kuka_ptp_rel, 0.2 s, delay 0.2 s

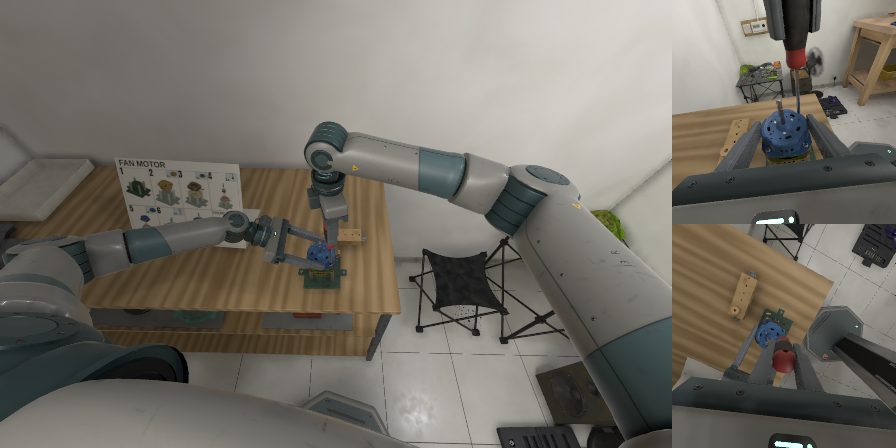R joints 77 -2 -85 91 -103 96 150, 509 149 1110, 0 0 -100, -85 -53 0, 31. L joints 31 58 -63 99 125 -33 96, 531 188 973, 23 -85 -47, -97 -26 0, 83. Torso joints 923. Base. Head 16 51. Camera 129 24 1643, 61 18 -78, 28 -96 0

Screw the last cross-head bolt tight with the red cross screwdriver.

R: PTP_REL {A1 2.31, A2 0.15, A3 -2.76, A4 -0.08, A5 2.25, A6 -2.91, A7 -23.55}
R: GRIP(0.1)
L: GRIP(72.5)
